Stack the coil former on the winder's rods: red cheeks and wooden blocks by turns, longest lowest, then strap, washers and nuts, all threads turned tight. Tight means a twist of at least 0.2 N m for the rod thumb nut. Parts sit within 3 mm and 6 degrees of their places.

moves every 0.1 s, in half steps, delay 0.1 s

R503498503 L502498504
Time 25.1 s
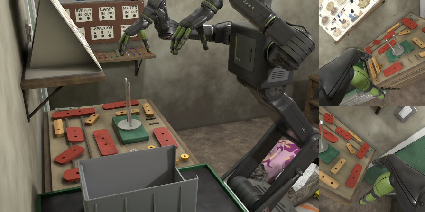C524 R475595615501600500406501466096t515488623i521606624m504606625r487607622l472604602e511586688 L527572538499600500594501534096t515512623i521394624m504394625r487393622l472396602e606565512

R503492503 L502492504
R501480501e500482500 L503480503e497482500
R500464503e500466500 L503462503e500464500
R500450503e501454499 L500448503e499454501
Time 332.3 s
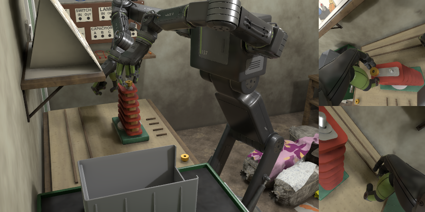C524 R447629576500600500421500439023t517520606i517573607m506544574r490540566l478539559e458557664 L475602542500600500567500574031t515476624i523430626m506430625r490460566l478461560e547539507

L503498503499398499500e435550557
L504500501501400499500
L504500501501412499500
L504498501500450500500
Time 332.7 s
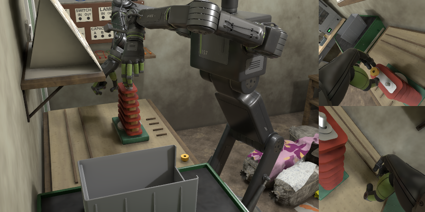C524 R447629576500600500421500439023t517520606i517573607m506544574r490540566l478539559e458557663 L475602542499600500490500600031t515476624i523430626m506430625r490460566l478461560e533547523

L504498501500484500500
L506498500
hold
Lt500495500i500506500m500505500
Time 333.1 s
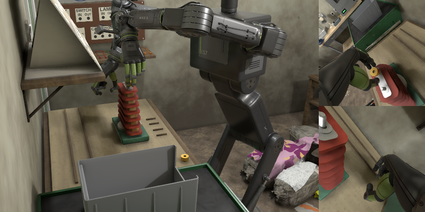C524 R447629576500600500421500438023t517520606i517573607m506544574r490540566l478539559e458557663 L475602542500600500476500597031t515476624i523430626m506430625r490460566l478461560e532547524

hold
Lt500495500i500507499
Lt500496500i500502499m501505500
Lt500499499i500503499m501500500
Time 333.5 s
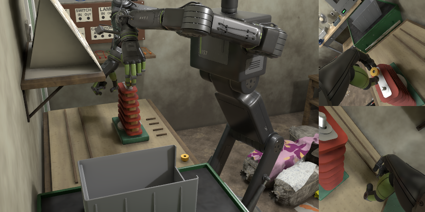C524 R447629576500600500421500439023t517520606i517573607m506544574r490540566l478539559e458557664 L475602542500600500476500597022t515472625i524435626m506434625r490460566l478461560e532547524

L503498500500500500500t501492498i499506499m500503499r500500499l501499498
Lt501485496i499510498m499505498r500500497l501500497
Lt502482495i498512497m499507497
L504498498500512500500t501487496i499510497m500503498r500500497l501500497
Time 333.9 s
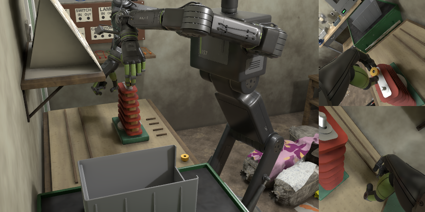C524 R447629576500600500421500439023t517520606i517573607m506544574r490540566l478539559e458557664 L475602542500600500476500597018t515470624i524436626m506438624r490460564l479461558e532547524

L504498498500550500500t502486496i498511497m500504499r500500497
L503498497501584501500l501499497
L503500497501600501500m500504499r500500497
L503500497500602500500l500500498
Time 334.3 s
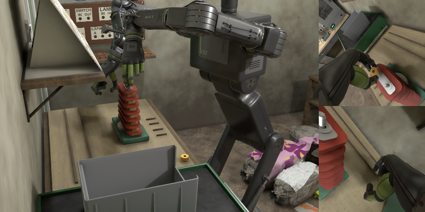C524 R447629576500600500421500439023t517520606i517573607m506544574r490540566l478539559e458557664 L475602542500600500510500600018t515470624i524436626m506438624r490460561l479461555e536546518

L503500500500602500500r500499497l500500498e556498432
L503500500500602500500t502485496
L503500500501600499500t502483495i499513496m500504498l500499499
L504500501503600500500t502481494i499514496m500505498r499499499l500499499
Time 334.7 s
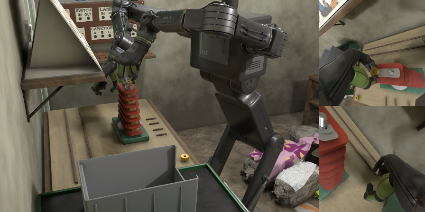C524 R447629576500600500421500439023t517520606i517573607m506544574r490540566l478539559e458557664 L475602541500600499575500566017t515470624i523436626m506439624r490460558l479460552e548545503

L504500501501600501500t503480493i498515495m500506497e551538446
L503500503501598501500r500499499l500499499
L503500503500592500500r500499499
L503500503500588500500
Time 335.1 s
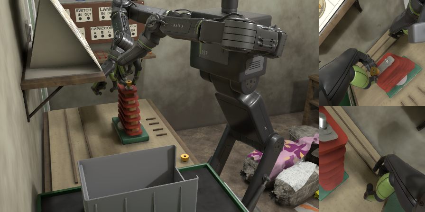C524 R447629575500600500421500439023t517520606i517573607m506544574r490540566l478539559e458557664 L475602541500600500599500490017t515469624i524435626m506439624r490459557l478459551e560555490

L503500503503584500500
L504500504503584500500r500499499
L504502504501588499500
L504502504500596497500
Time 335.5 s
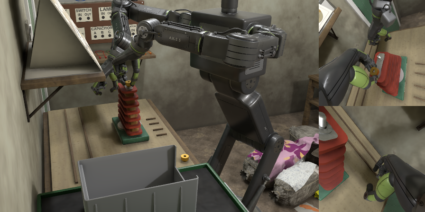C524 R447629576500600500421500439023t517520606i517573607m506544574r490540566l478539559e458557664 L474602541499600500580501439017t514469624i524435626m506439624r490458556l478459551e559563489

L504500504500602497500
L506500503501602499500
L506500503501602499500
L506500503499604499500e421488593
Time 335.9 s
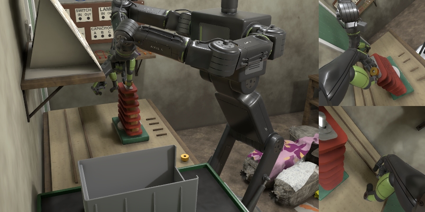C524 R447629576500600500421500439023t517520606i517573607m506544574r490540566l478539559e458557664 L474602541499600500510500401016t514469624i524436626m506439624r490457556l478459551e542570502

L507500504499588499500e434472588
L509498502499548499500
hold
L507500498500502500500
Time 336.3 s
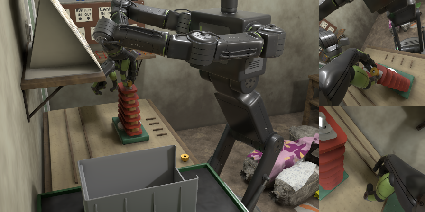C524 R447629576500600500421500439023t517520606i517573607m506544574r490540566l478539559e458557664 L474603542499600500462500408016t514470624i524436626m506440623r490457556l478459551e534567513

hold
hold
Lt503488496i499509497m500503499
L507500498499498499500t501498500i500501500m500501500
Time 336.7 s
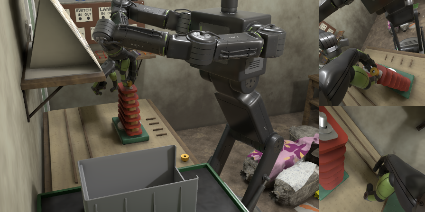C524 R447629576500600500421500439023t517520606i517573607m506544574r490540566l478539559e458557664 L474603542499600501461500408017t514470624i524436626m506439624r490457556l478459551e534567513

L507500498499494499500t500502500i500498500m500498500
L507500498499484499500t500503500i500496500m500496500e508496488
L506500497499450499500t500505500i500493500m500494500r500501501l500501501
L506498497499418499500t501505500i500495500m500492501r500503503l501502503
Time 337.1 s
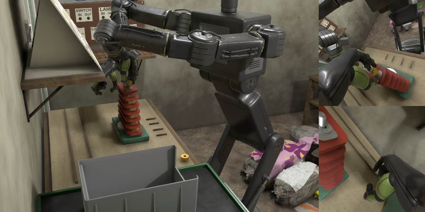C524 R447629576500600500421500439023t517520606i517573607m506544574r490540566l478539559e458557664 L474603542500600499478499403025t514474624i524432626m506435624r490458556l478459551e537567508

L507496498500402500500t501503500m500495501r500502506l500502505e572502420
L507496498501398501500
L506496500501398501500i500501500r500500503e571476443
L504496501500400500500r500500502l501500502
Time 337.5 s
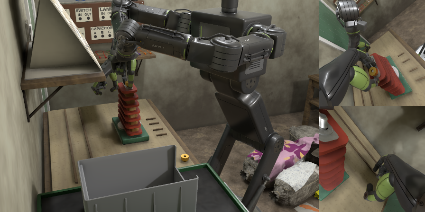C524 R447629575500600500421500439023t517520606i517573607m506544574r490540566l478539559e458557664 L475603541501600500549499413031t515477624i524430626m506430625r490460562l478461556e553565493

L503496503500406500500r500500502
L504496501501414501500r500500502l501500502e536442490
L504496501501418501500m500500501r500500502l500500502
L504496501500416500500r500500502
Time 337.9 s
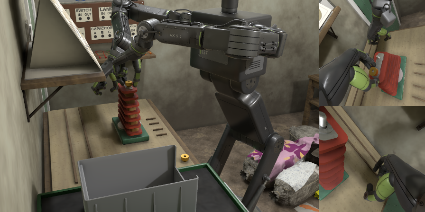C524 R447629576500600500421500439023t517520606i517573607m506544574r490540566l478539559e458557664 L475603541500600500589500454031t515477624i524430626m506430625r490460564l479461558e560556490

L504498501500414500500r500500502e490452523
L504498501500408500500l500500501
L503498500500402500500
L501496501500398500500
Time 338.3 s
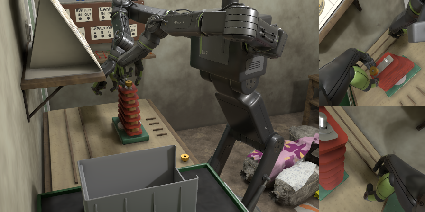C524 R447629576500600500421500439023t517520606i517573607m506544574r490540566l478539559e458557664 L475603541500600500597500526031t515477624i524430626m506430626r490460566l478461559e557543497

L501496501500398500500
L501496501499398501500e437478575
L504498501499398499500
L504498501499398499500
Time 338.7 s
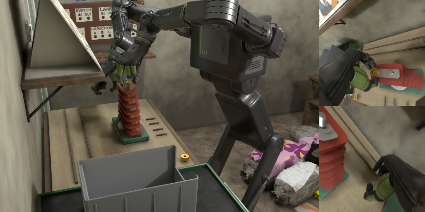C524 R447629576500600500421500439023t517520606i517573607m506544574r490540566l478539559e458557664 L475603541499600500553500585031t515477624i524430626m506430626r490460566l478461560e544538511

L503498503500400500500e438542557
L504498501500400500500e439562550
L506502500501412499500
L504500501501448499500
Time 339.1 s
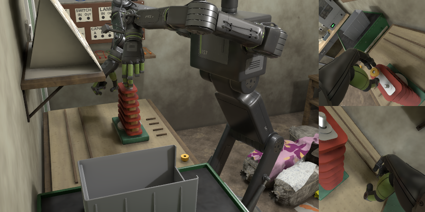C524 R447629576500600500421500439023t517520606i517573607m506544574r490540566l478539559e458557664 L475602542499600500491500600031t515477624i524430626m506430626r490460566l478461560e535545520

L504498501
hold
hold
Lt500496501i500507500m500506500
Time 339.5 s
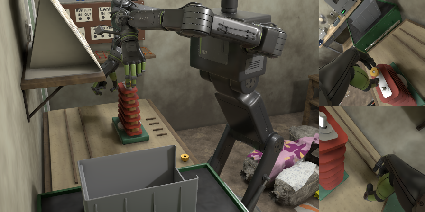C524 R447629576500600500421500438023t517520606i517573607m506544574r490540566l478539559e458557663 L475603542500600500477500597031t515477624i524430626m506430626r490460566l478461560e532548524

hold
Lt500496500i500507499m500506499
L503498500t500494500i500503500m500504500
Lt500495499i499504499m500502499
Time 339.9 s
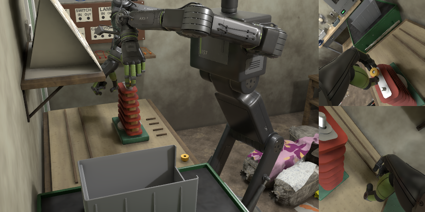C524 R447629576500600500421500439023t517520606i517573607m506544574r490540566l478539559e458557664 L475603542500600500477500597021t515473625i524436626m506437625r490460566l478461560e532548524

Lt501490497i499506498m500503498r500500497l501500498
L503498500500512500500t501490497i499507498m500503498
L504498498500550500500t501488496i499508497m500504498r500500497l501499497
L504496498500584500500t501487496i498510497m500505498r500500497l501500497
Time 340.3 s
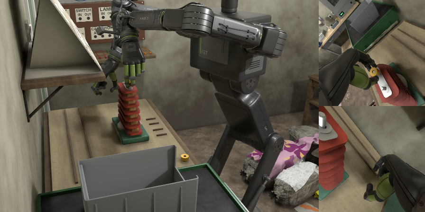C524 R447629576500600500421500439023t517520606i517573607m506544574r490540566l478539559e458557664 L475603542500600500485500599018t515471624i524437626m506438624r490460564l479461558e532548523

L504496498501600501500t501486496r500500497e546482437
L504498498501602501500r500500497l500500498
L504498498500600500500r500500497l500500498
L503498500500600500500t501485496i498511497l500500498e559510432
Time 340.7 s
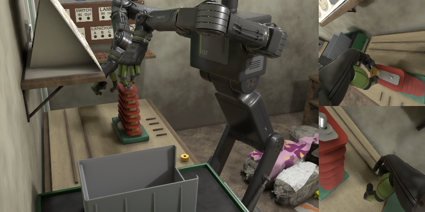C524 R447629575500600500421500439023t517520606i517573607m506544574r490540566l478539559e458557664 L475603541500600500555500584018t515471624i524436626m506439624r491460560l479461555e542545510

L503498500501602501500t501483495i498512496m500506498r500499497l500499498
L504498501501602501500t502481494i498513496m500507498l500499498
L504498501503600500500t502481494m500508497
L504498501501596499500r499499499l500499499e539538460
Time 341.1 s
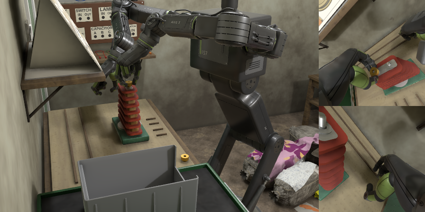C524 R447629575500600500421500439023t517520606i517573607m506544574r490540566l478539559e458557664 L475603541500600500599500515017t515470624i524436626m506438625r491459557l479460552e557551493

L503498500501590501500
L504498501503586500500
L504498501501586499500r500498499l500499499
L503500500501586499500e475570504
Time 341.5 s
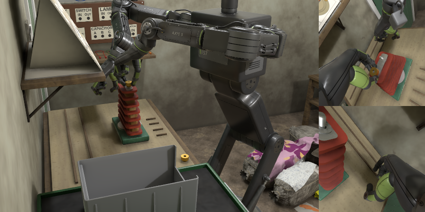C524 R447629576500600500421500439023t517520606i517573607m506544574r490540566l478539559e458557664 L474603541500600499587500451017t515470624i524436626m507438625r490458556l478459551e560560489

L503500500501590499500
L504500501501596499500t502484495i498512496m499507497
L504500501501602499500t501487496i498511496m499506497
L504500501501602499500t501488497m499505498e430504563
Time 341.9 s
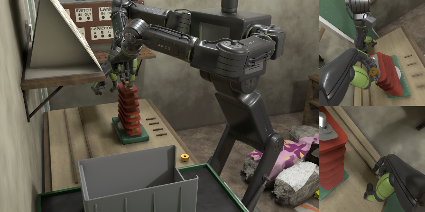C524 R447629576500600500421500439023t517520606i517573607m506544574r490540566l478539559e458557664 L474603541500600500535500406017t515470624i525437626m506438624r490457556l478458551e549571495

L504498501501602501500i498510497
L503498500500602503500t502486496i498510497
L503498500500582500500t502487496e438478587
L504498498500544500500t502486496
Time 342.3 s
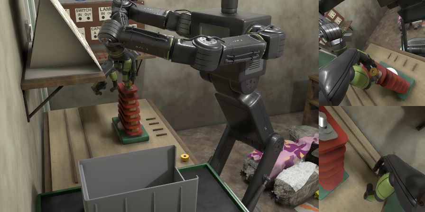C524 R447629576500600500421500439023t517520606i517573607m506544574r490540566l478539559e458557664 L474603542500600501472501404018t515471624i524437625m505439624r490457556l478458551e538569508

Lt502483495i498511496m500505498
Lt501487496i498510497m500504499
hold
Lt502486496
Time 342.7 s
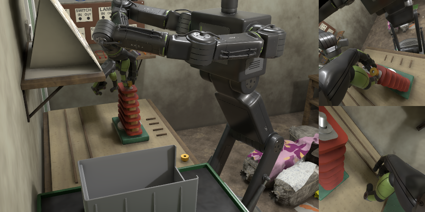C524 R447629576500600500421500439023t517520606i517573607m506544574r490540566l478539559e458557664 L474603542500600501461501408018t515470624i524437626m505438625r490457556l478458551e534567513

Lt502488497i499509497
Lt501496499i499504499m500502499
Lt500501500i500499500m500499500e496490504
L504498498499494501500t500503500i500497500m500497500
L504498498499486501500t500505500i500495500m500495500
L504498498500456500500t500505500i500495499m500493500r500501502l500501501
